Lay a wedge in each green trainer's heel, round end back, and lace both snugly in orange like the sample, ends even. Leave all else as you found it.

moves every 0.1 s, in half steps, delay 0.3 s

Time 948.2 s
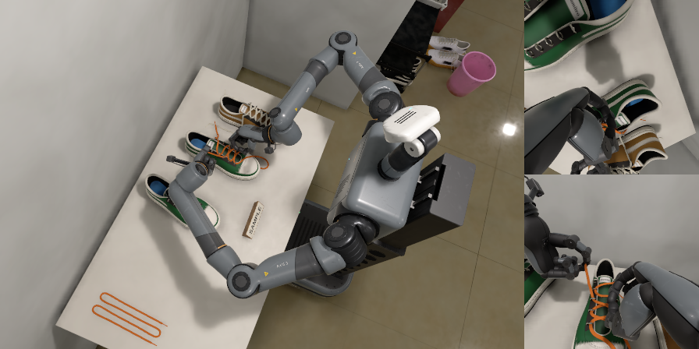C569 R513830394462587469424490565000t517539607i524550608m506544568r487541561e599772467 L488823391533523592512403520000t517460608i524450609m506455564r486457556e521788276

L505476518529536536500
Rt500501500 L507478517528536534500
L505482513523528527500
L505492507511514513500
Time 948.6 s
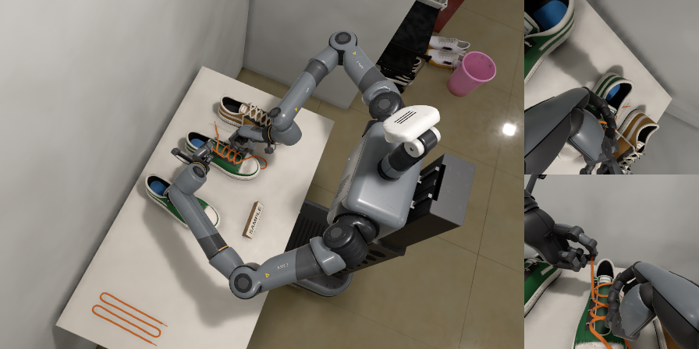C569 R513830394462587469424490565000t517539607i524550608m506544569r487541561e599772466 L490817395555515582542410488000t517460608i524450609m506455564r486457556e523793278

hold
hold
L500500500
hold
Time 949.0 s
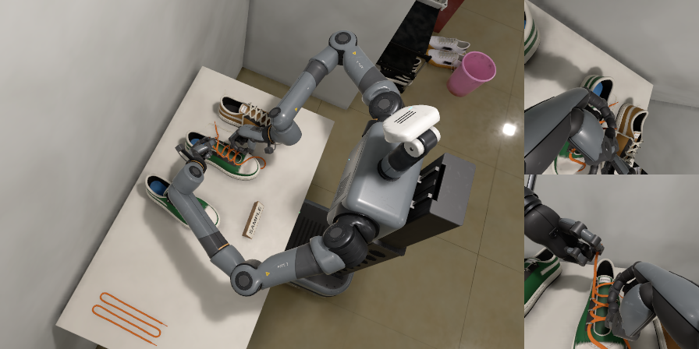C569 R513830394462587469424490565000t516539607i524550608m506544569r487541561e599772466 L491815396562514577548416477000t517460608i524450609m506455564r486457556e524795279

R498500501492508501500i500500499m500500501r500500501
R493496505475520503500t501497500i501504500m500500503r500500503
R490492506465528503500t501494500i501509501m500500505r500499505
R488492507462530502500t500493501i501510501m500500505r500499505
R488492507461532504500
R488494507461532504500t500498500i500503500m500500502
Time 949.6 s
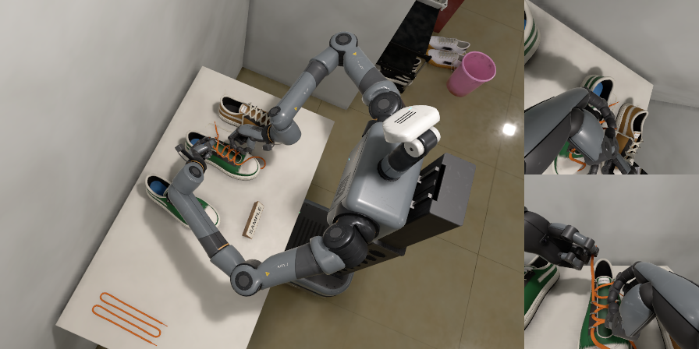C569 R512829395457581461433500575000t517537607i525554608m506544571r487541563e600774467 L491815396562514577548415477000t517460608i524450609m506455564r486457556e524795280

R489494504463530504500
R489494504463530504500
R489494504463532504500
R489492504462532502500
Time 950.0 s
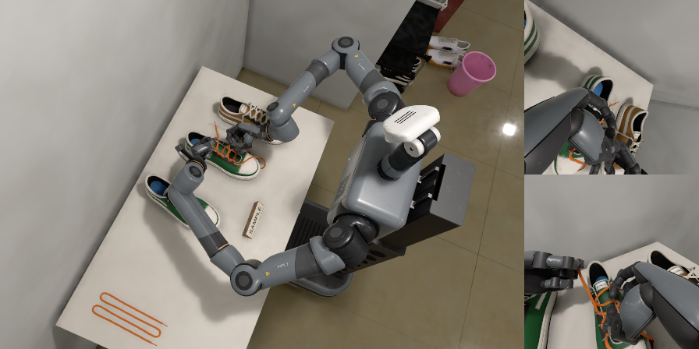C569 R509827396444567451452522585004t517532607i525561609m506544575r487540567e603779466 L491815396562514577548415477000t517460608i524450609m506455564r486457556e524795280

R489492504460530503500
R488494502461530504500
R488494502463530504500
R488494502463532504500
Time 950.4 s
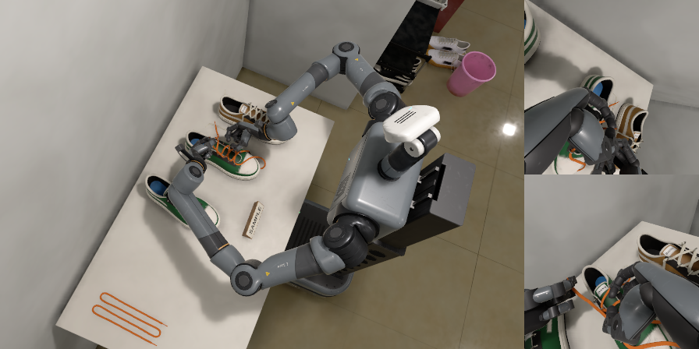C569 R505824397429548449474549583004t517532607i525561609m506544575r487540567e605785465 L491815396562514577548415477000t517460608i524450609m506455564r486457556e524795280

R488494502463532504500
R488492502463530504500
R492494501471524503500
R496498500486512501500
